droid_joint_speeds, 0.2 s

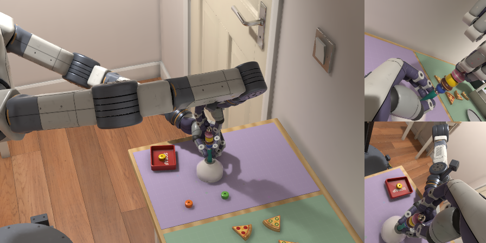R joints -67 146 49 55 157 -91 -107, 598 -267 967, 0 0 -100, -43 90 0, 20, tips 15 29 124, 23 64 126, 6 64 125, -10 41 66, -21 39 59. L joints 51 -1 -62 64 80 -17 45, 602 -263 876, -20 -96 -21, -98 20 0, 6, tips 15 -35 125, 25 -55 126, 7 -57 125, -10 -43 56, -22 -42 51. Torso joints 601. Camera 179 -1392 1973, 23 74 -63, 95 -30 -1

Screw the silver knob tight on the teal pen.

[0.05, -0.07, -0.02, 0.12, 0.00, 0.11, 0.12, 0.90, 0.000, 0.005, 0.000, 0.000, -0.010, 0.000, 0.000, -0.005, 0.000, 0.000, 0.000, 0.000, 0.000, 0.000, 0.000, 0.00, 0.00, 0.00, 0.00, 0.01, 0.00, -0.01, 1.00, 0.000, 0.000, 0.000, 0.000, 0.000, 0.000, 0.000, 0.000, 0.000, 0.000, 0.000, 0.000, 0.000, 0.000, 0.000, 0.000]
